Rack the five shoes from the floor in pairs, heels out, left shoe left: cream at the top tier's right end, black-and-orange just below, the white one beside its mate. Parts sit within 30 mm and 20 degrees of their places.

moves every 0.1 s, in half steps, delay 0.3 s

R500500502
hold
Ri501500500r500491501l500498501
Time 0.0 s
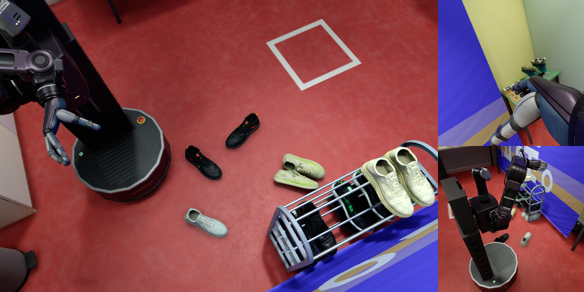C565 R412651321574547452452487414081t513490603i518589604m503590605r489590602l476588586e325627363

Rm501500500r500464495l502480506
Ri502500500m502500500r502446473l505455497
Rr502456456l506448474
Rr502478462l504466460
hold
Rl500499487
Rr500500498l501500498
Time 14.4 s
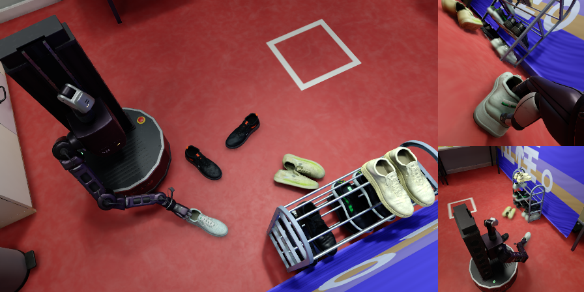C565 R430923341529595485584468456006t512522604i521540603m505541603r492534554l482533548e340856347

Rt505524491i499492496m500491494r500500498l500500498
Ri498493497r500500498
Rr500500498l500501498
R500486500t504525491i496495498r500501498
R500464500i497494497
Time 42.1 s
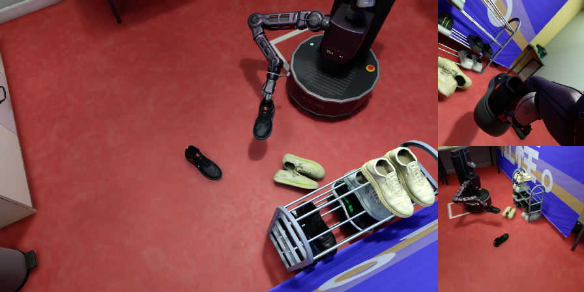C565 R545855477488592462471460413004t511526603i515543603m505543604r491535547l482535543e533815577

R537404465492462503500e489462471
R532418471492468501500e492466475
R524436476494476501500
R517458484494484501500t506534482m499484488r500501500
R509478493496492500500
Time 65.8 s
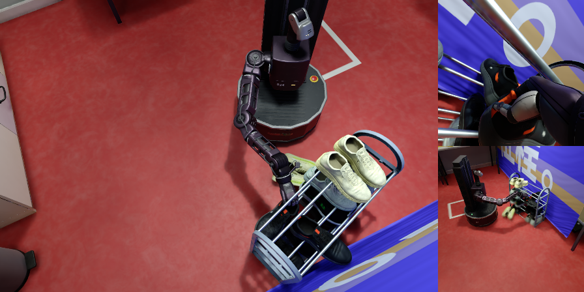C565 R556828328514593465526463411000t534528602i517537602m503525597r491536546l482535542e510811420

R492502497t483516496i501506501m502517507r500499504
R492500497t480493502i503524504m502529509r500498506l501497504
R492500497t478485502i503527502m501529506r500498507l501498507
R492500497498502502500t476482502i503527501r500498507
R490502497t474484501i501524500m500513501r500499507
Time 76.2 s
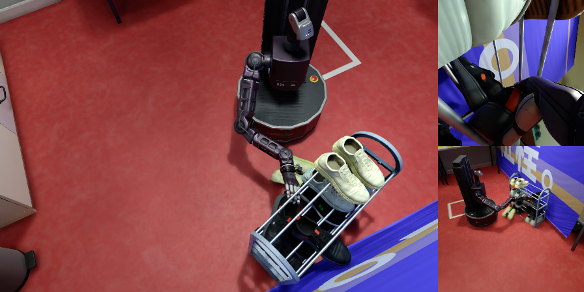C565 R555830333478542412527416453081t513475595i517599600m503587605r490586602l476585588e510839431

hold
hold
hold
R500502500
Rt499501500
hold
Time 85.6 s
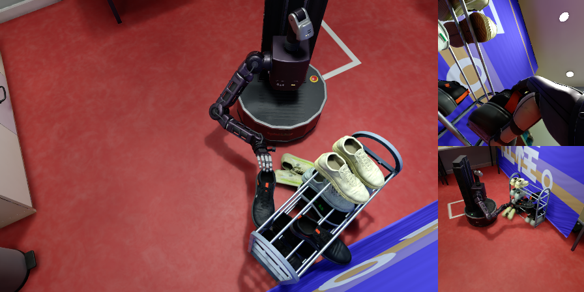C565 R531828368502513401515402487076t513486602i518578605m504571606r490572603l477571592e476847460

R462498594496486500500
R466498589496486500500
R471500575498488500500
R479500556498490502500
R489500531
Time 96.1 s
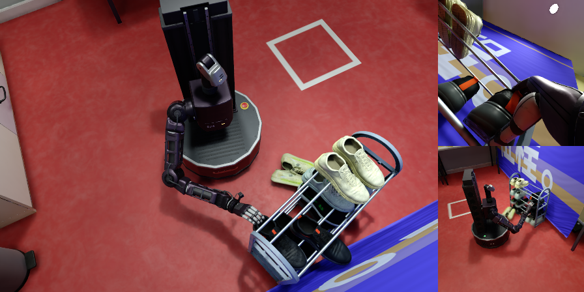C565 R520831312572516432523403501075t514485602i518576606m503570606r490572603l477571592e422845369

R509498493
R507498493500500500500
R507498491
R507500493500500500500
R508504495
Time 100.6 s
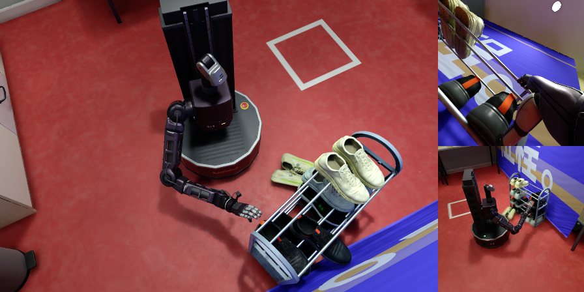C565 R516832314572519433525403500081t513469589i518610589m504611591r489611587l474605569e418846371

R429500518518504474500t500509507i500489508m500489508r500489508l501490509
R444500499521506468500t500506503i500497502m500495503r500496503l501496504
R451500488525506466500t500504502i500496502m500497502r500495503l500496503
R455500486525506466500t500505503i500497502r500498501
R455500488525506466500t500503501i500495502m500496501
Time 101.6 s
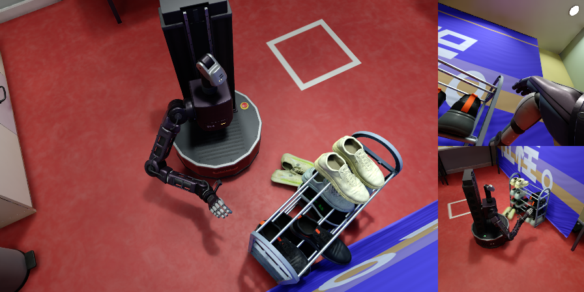C565 R487832321573510432488405473081t513484600i518592602m504593603r490595600l476592583e398851386

R455500488525506464500t500496499
R455500488525506466500
R453500488525506466500
R453500488527508465500
R455498488525508466500
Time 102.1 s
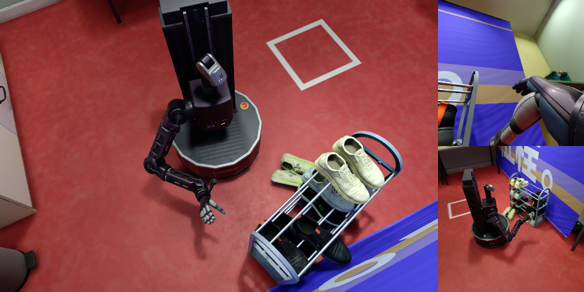C565 R476832318571504429460420456081t513485601i518594602m504594603r490595600l476592583e396852390

R455500488525508466500
R455500488525506466500
R455500488525506466500
R455498488525506466500e495504514
R455498488525508466500e504516522
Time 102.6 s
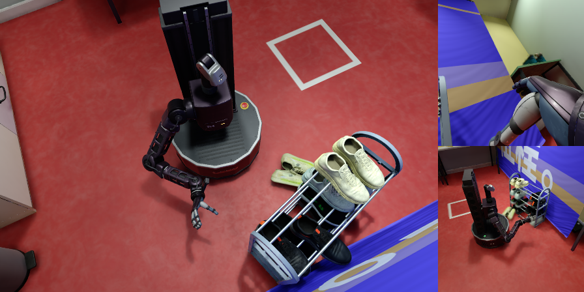C565 R465831315567499426438445444081t513485601i518594602m504594603r490595600l476592583e394854394

R455498488525508466500e512524527
R455500488525508466500e518528526
R457500488525506468500e518524522
R461500489523506470500e516518517
R469498493518506476500e513512509
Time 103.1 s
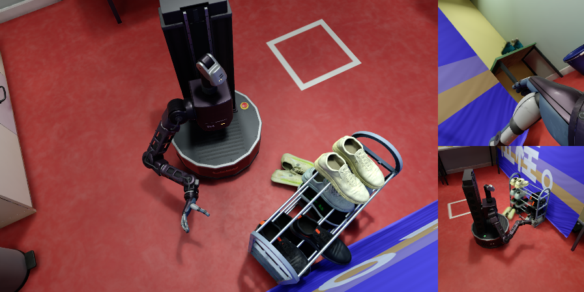C565 R454831311563497422424477439081t513485601i518594602m504594603r490595600l476592583e393856398

R477498494513504483500e511510507
R488498497e506506503
Re502502502
hold
hold
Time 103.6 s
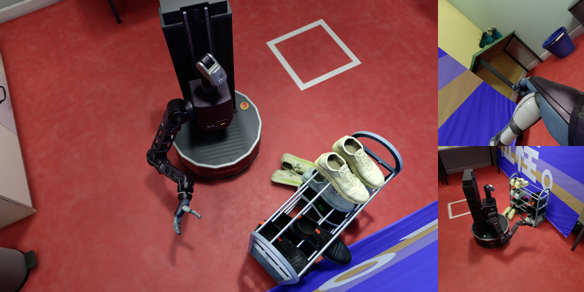C565 R445831309558497419419505441081t513485601i518594602m504594603r490595600l476592583e396860402

B498503503
B491513510
R502498500500500500500 B481526520
R502496502 B472538529
B467544534
B468543533
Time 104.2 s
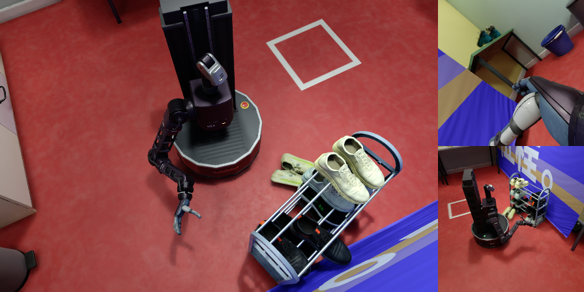C565 R447832310559497419420507441081t513485601i518594602m504594603r490595600l476592583e399860403

B473536528
B482525520
R500502500 B492513510
B499511507
B501522513
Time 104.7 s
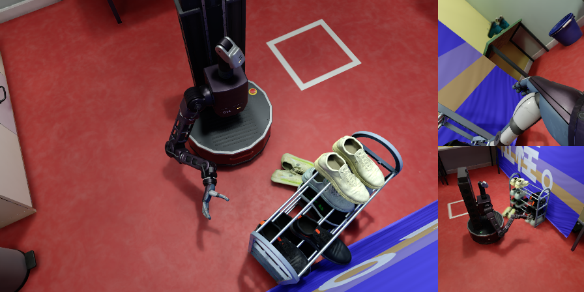C565 R479831328567496426427507432081t513485601i518594602m504594603r490595600l476592583e421860414

R502498500500500500500 B500538523
R504496502 B499551529
B499556532
B499554531
B500544526
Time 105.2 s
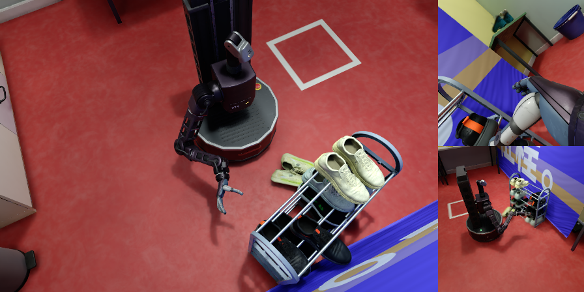C565 R497831333571496430430507429081t513485601i518594602m504594603r490595600l476592583e434860417

B500528517
B500512507
B499501501
B498498499
hold
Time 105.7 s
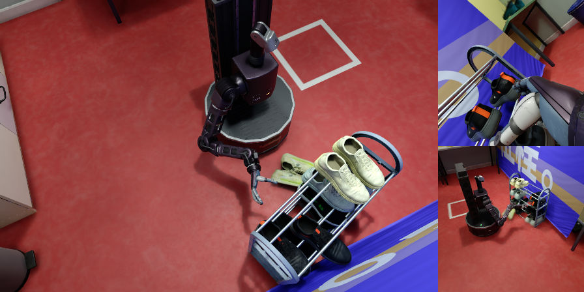C565 R533831343577496437437507423081t513485601i518594602m504594603r490595600l476592583e463860420

hold
hold
hold
R515496487500502502500t500496498i500504498m500504498r500504498l500504497
R532494473
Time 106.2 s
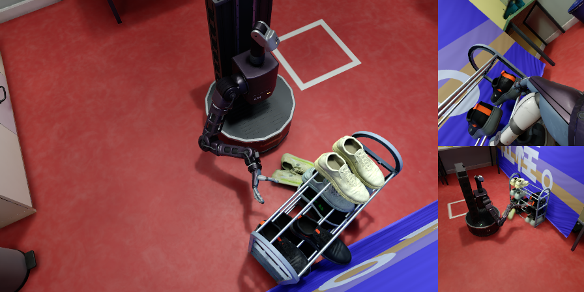C565 R533831343578496437437507422081t513485601i518594602m504594603r490595600l476592583e463860421

R550492457498504504500t500496498i500503498r500503498
R558492449499504506500e567494458
R557494445499504506500e566490456
R551494445498504504500e561486460
R544498448e553486467
R538498450
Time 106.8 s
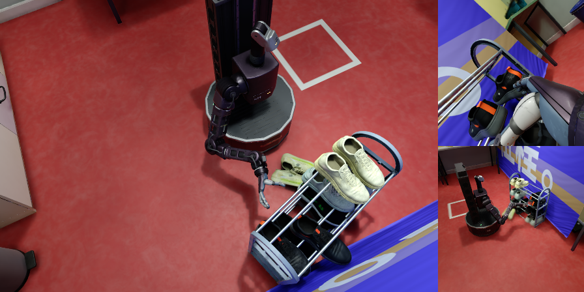C565 R541830336576498435436505424081t513481599i518597600m504598601r489598597l476596580e473860415

R534500453
R530500455
R525500460
R519502468
R512500481
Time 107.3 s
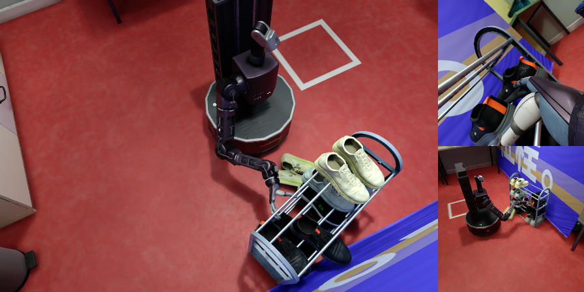C565 R551830324575499434434504425081t513481599i518597600m504598601r489598597l476596580e485857407

R507500489
hold
hold
hold
R511498493t500501500i500499500m500499500r500499501l500499501
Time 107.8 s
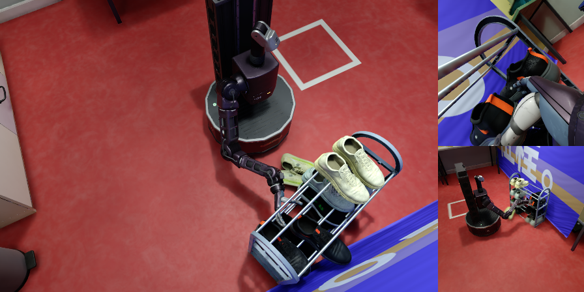C565 R556830317575499434434504425081t513481599i518597600m504598601r489598597l476596580e492855404

R521498486500502502500e519488488
R528496479
R526498480
R526498480500502500500
R526498480
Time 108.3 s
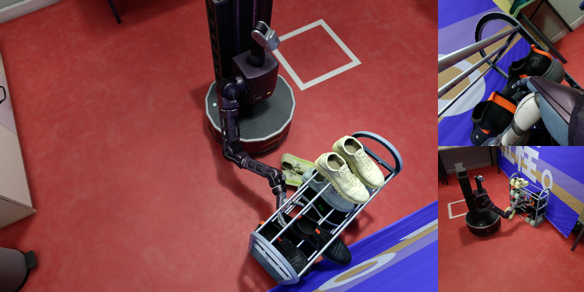C565 R558830315575499434434504425081t513482599i518596600m504597601r489598598l476595580e494854403

R526496480
R524496482498502500500
R515498489
hold
hold
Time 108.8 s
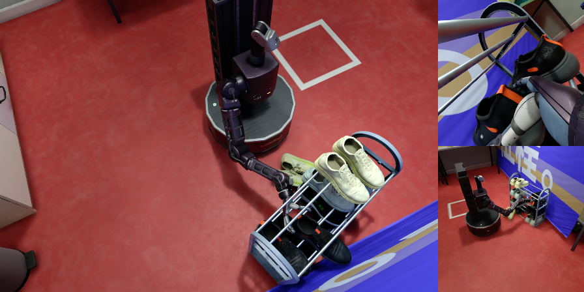C565 R564830310574499433433503426081t513482599i518596600m504597601r489598598l476595581e501850401

Rt500504503i500497503m500496503r500494503l500494504
hold
Ri500494503m500495503r500494503l500501499
Rt500506503i500491504m500494503r500495502
Rt500507503m500494502r500495501
Rm500495501
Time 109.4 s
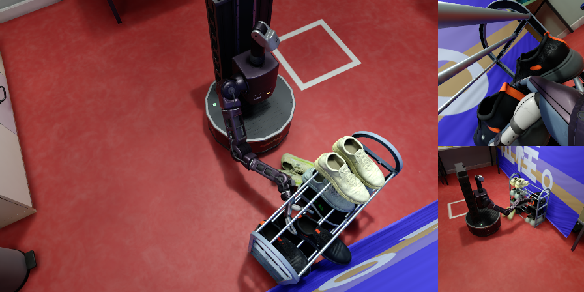C565 R565830308573499432432503427081t513484601i518595602m504595603r490593600l476591583e504849400

Rt500505501i500502499m500495500r500495500l500501499
Rt500505501m500495500r500495500
Rt500501500m500495500r500499500
Rt500506500m500495500r500501500
Ri500501500m500495500
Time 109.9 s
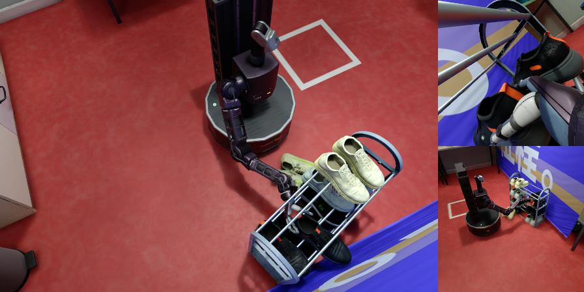C565 R565830308574499432432503426081t513492604i518588605m504587605r490587602l476595580e504849400

Rt500505500m499500500
Rt500506501i500497501m500498500r500499500l500499501
Rt501521501i499489503m500493500r500497501
Rt502536498i499482504m500488500r500495501l500498502
Rt502540495i499482503m500486500r500494501
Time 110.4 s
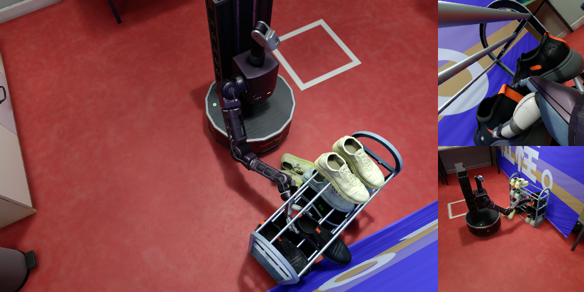C565 R566830308574499432432503426076t513498604i518591603m504582605r490586602l476596580e504849400

Rt502539493i500485502m500482499r500494501
Ri500485502r500494501l500497502
Rr500494501l500494504
Rt501535493
Rr500495500l500498502
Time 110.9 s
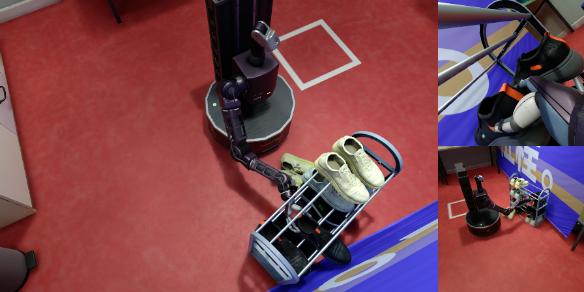C565 R566830309574499433433503426063t514505606i517580606m503581605r489583603l476594582e504849400

hold
hold
Rr501494500l500497502
hold
hold
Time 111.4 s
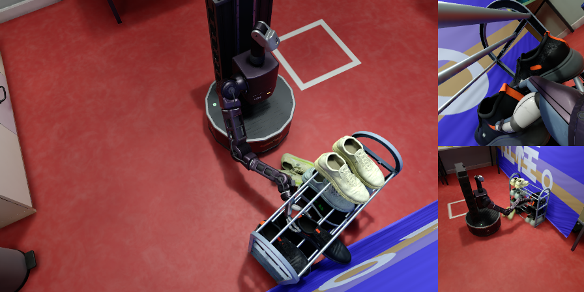C565 R566830309574499433433503426059t513507605i517578607m503579606r489581603l476589585e504849400

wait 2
R498496504502502502500
R495494507t500535492i500490501r500494500
R491492509502504502500
R491490511502504502500
R491490511502506502500
R491492511502504502500
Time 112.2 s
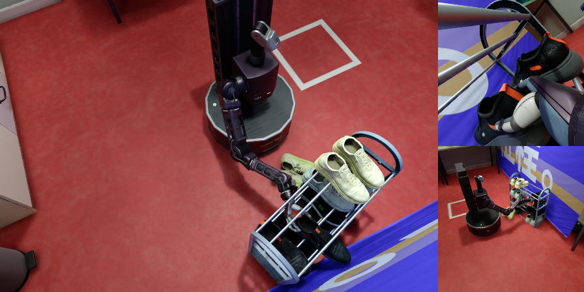C565 R565830309573500432432503427059t513507605i517578607m503579606r490580602l476587586e504849400

R489494511502504502500
R489494509
R489494509500504500500
R491494509500504500500e490502499
R489494511500504500500
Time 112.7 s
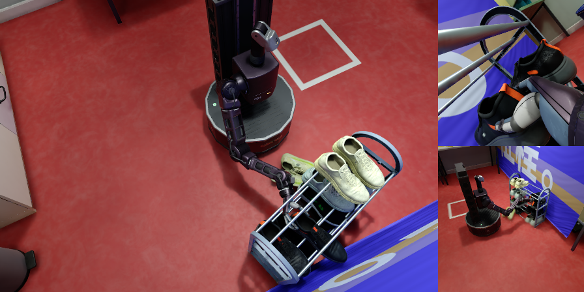C565 R563829311571502430430503429059t513507605i517578607m503579606r489580602l476587586e502850401

R491494509500504502500t499535492r501493500
R489496509
R491494509500504500500
R489494509500504500500
R489494509500504500500
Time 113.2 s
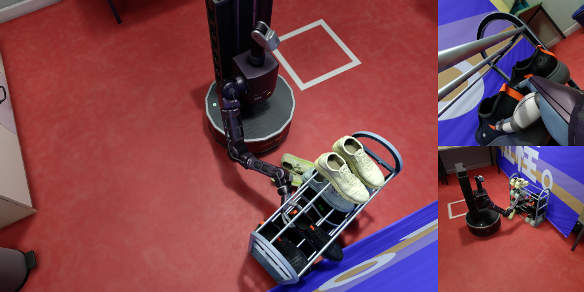C565 R560828313570503428428503430059t513507605i517578607m503579606r489580602l476587586e500851401

R489496509
R489496509500504500500
R491496511
R491496511500504500500
R491496509
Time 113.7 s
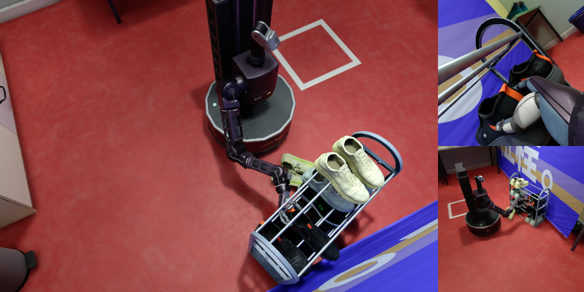C565 R558828314568504427427503432059t512507605i517577607m503579606r489580602l476588586e498852402

R489496509
R489498509498502500500
R489498509498504500500
R491496509
R489496509
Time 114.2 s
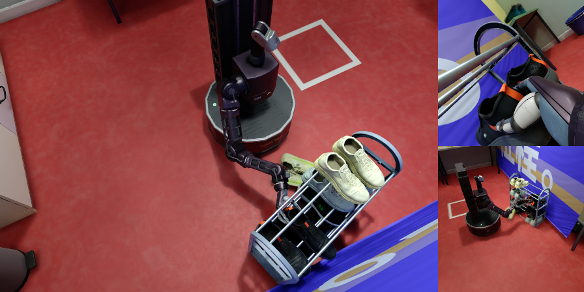C565 R555827316567504426426503433059t512507605i517577607m503579606r489580602l476588586e497853403

R489498511500502500500
R489498511t501535493i500491501m502486499r500492501l499499501
R491496511500502500500
R491496509
R491496509500504500500
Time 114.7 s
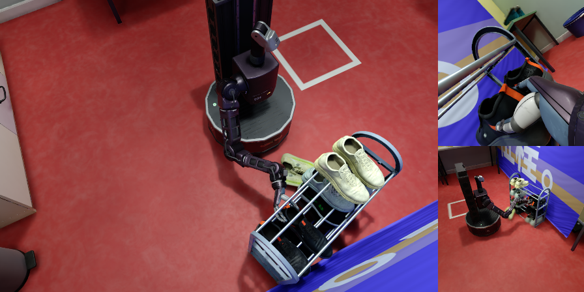C565 R553827318565504424424503435059t512507605i517577607m503579606r489580602l476588586e495855404

R489498509t502535493r501493500
R491496509
Re490498501
R498496502498500498500
hold
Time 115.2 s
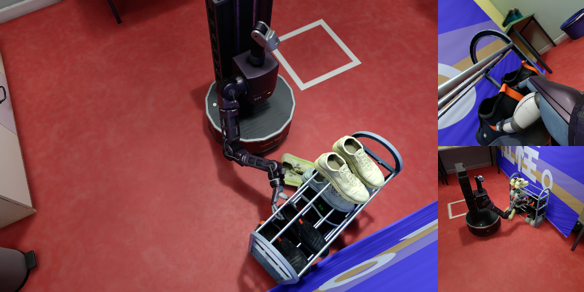C565 R550827320564505423423503436059t512507605i517577607m504578606r489580602l476588586e494856405

hold
hold
R500500502
R498504502498502498500
R498508502496502496500
R498508502
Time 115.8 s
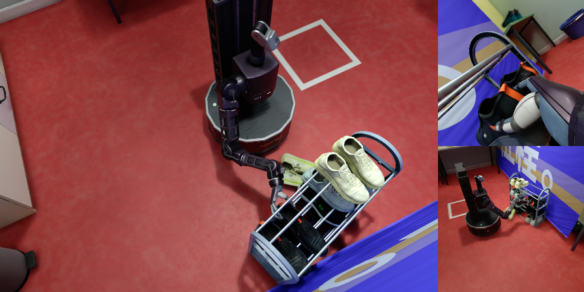C565 R550827321564504423423503436059t512507605i517577607m504578606r489580602l476588586e492856406

R498510502496500496500
R498508502496500496500
R498508500
R500502500i500492501m500487499
hold
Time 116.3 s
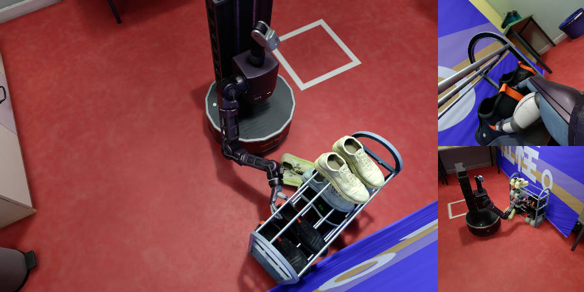C565 R549829321564501423423503436059t513506605i517577607m504578606r490580602l476588586e492857407

hold
Rt500532494i500493501m500488499
Rt500515499i500497501m500494500r500497500
Rt500499500i500501500m500501500r500501500l500501500
Rt500498500i500502500m500503500r500503500l500502499
Rt500497499i500503499m500505500r500504500l500504497
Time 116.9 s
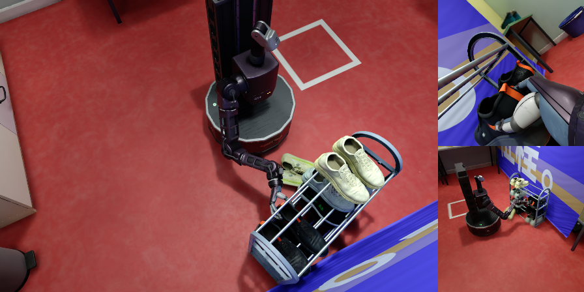C565 R549830321564499423423503436059t513506605i517578607m504578606r490580602l476587586e492858408

Rt500486498i500515494m500513499r500511498l500509493
Rt500483496i500518491m500511499l501508494
Rt500487497m500504499r500505500l500506495
Rt500498499i500503498m500499500r500499501
Rt500503501i500496503l500497502
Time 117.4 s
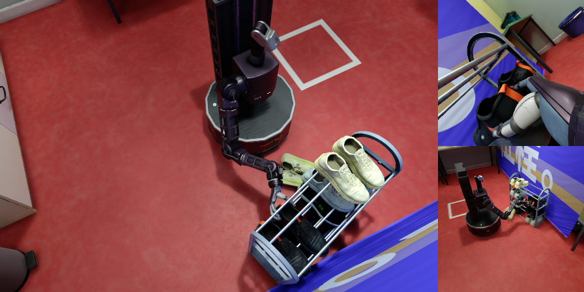C565 R549830321564499423423503436080t513495604i517588604m504587606r490588601l476592583e492858408

Ri500492505r500499501l500495504
Rt500502501i500492504l500491507
Ri500495503l500494504
hold
Rl500498501
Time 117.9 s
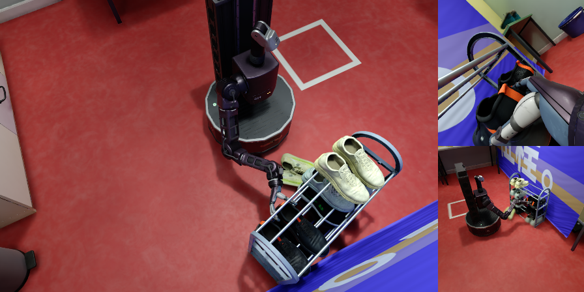C565 R549830321564499423423503436081t513489603i517592603m504589605r490589602l476592582e492858408

Rl500498501
R498498504t500505501i500499500m500498500r500495500
R489498511t500508502i500498501m500497500l500498501
R480500520
R474500524t500509502i500494502m500494500r500494500l499499501
R474500526t499495499i500501500m500502500r500504500l499505497e467508511
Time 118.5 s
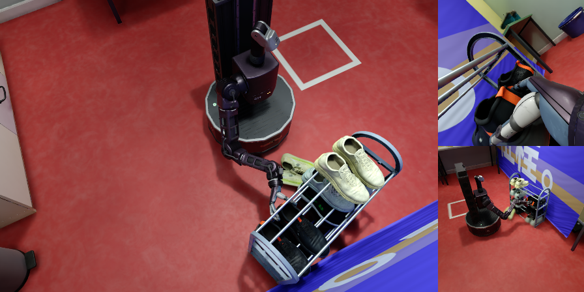C565 R549830321564500423423503436081t513490604i517588604m504588605r490588603l477585588e492858408

R474498526t499493498
R474498528t499491498m500505500
R471498535t500497499l500502499
R466500543498500502500t500510501i500493500m500491500r500492500l500497502
R459500554497498508500t500514501i500489500m500488500r500489500l500494503e445510531
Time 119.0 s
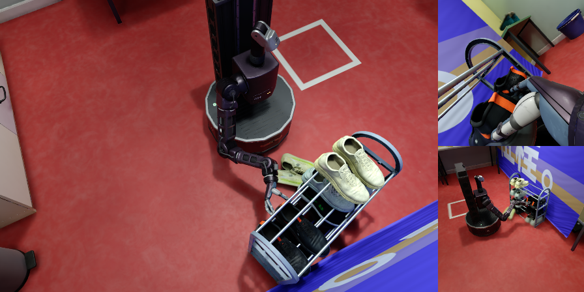C565 R543830326564499423423503437081t513493604i517586605m504587605r490587603l477585587e486860411

R461500560495498514500t500512501i500489500m500488500r500489500l500494503e436506530
R476500544492496525500t500502500i500490500m500489500r500490499l500496502
R494502527487496535500t500483496i500495500m500495500r500496500
R505502514485496539500t500483496i500495500m500495500r500496500l500490503
R509502511484494542500t500495499r500497500l500492502
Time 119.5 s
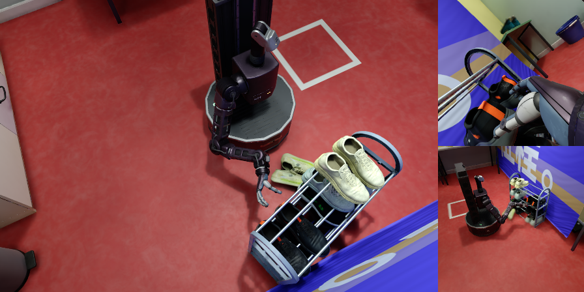C565 R535830337564501423423499436064t512500604i517577605m504578605r490578603l477582589e475862417

R509502511486494541500t500508502l500493502e471482489
R509502511486494541500t500511502r500498500e469478487
R509500513485496539500
R509502513485494539500t500510500
R509504513486494541500t500502501i500498500m500499500
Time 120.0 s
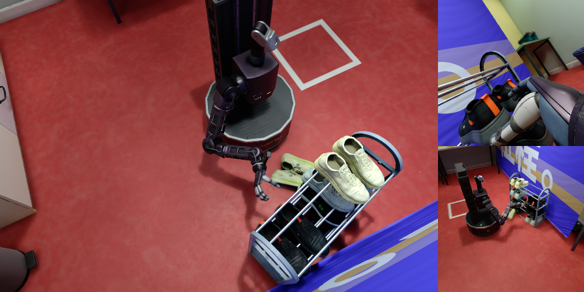C565 R535831341565513425431469435066t512492604i517570605m504570605r490571602l477573592e467860417

R507506511484496542500t500513501i500493500m500496500
R507508513483496540500t500504500i501500500m500499500e475480492
R505508514483496540500t500506499i500502500m500501500
R505508514483496540500t500508499i500496499m500498499
R505510516483496540500t500497500i500502500m500501500
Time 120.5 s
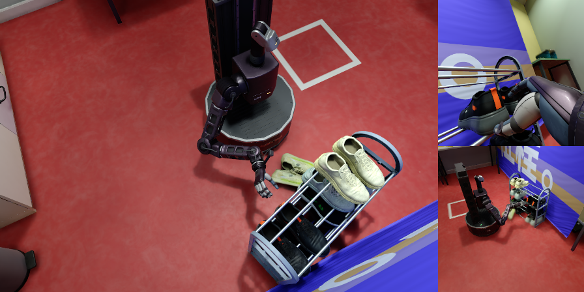C565 R537832344561525425449441438053t513503605i517567605m504569605r490570602l477572592e462855415

R505510516483496540500t500499500
R507510515483496540500
R505510514483496540500e481478490
R505510514483496540500
R503510516483496540500
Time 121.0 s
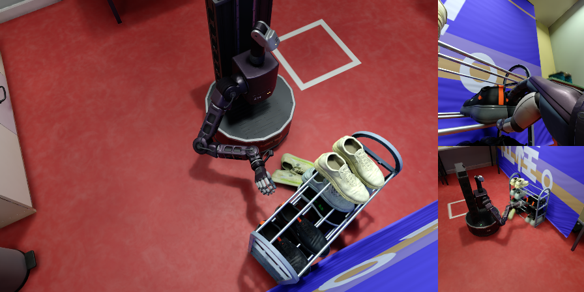C565 R538835348554533423473420446047t513509605i518568605m504569605r490570602l477572592e456851414

R503512516481496540500
R501514516481496538500
R501514516479496538500
R504514518481496538500
R504514518481496538500
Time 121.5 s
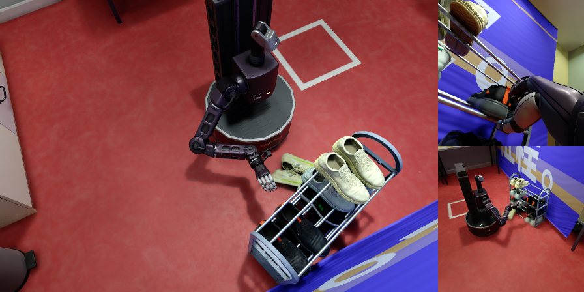C565 R538838351545538419502409458048t513509605i518570605m504569605r490570602l477572592e452847412

R501514516481496538500e483478493
R501514516479496538500
R499514516479496538500
R500514518479494538500
R500514518477494538500
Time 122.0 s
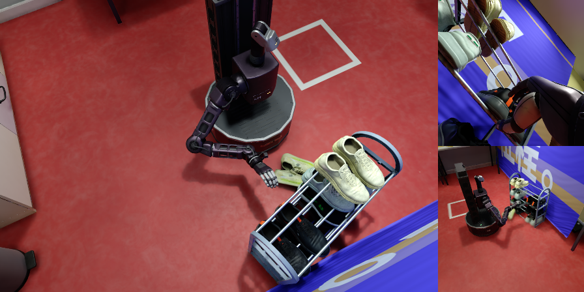C565 R538841355536537414532409473048t513509605i518570605m504569605r490570602l477572592e449844412

R498516518477494536500
R498518518477494536500
R498518518477494536500
R498518520477494536500
R498516518477494536500
